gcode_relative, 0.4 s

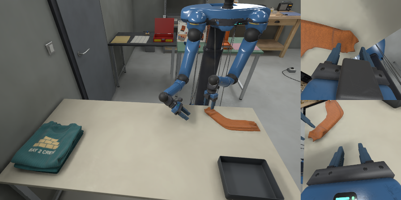R 545 -265 59, 25 79 -55, 96 -29 3, 45. L 400 -83 46, 11 1 -99, -80 -59 -9, 61. Base. Camera 1444 -433 907, -78 -9 -62, -9 100 -3

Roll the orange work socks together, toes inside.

T1 G91 G1 X6.1 Y-3.2 Z-1.6 A1.8 B0.8 C-0.6 S45.4
T2 G91 G1 X-0.6 Y0.0 Z-5.8 A0.9 B0.9 C-1.5 S60.7
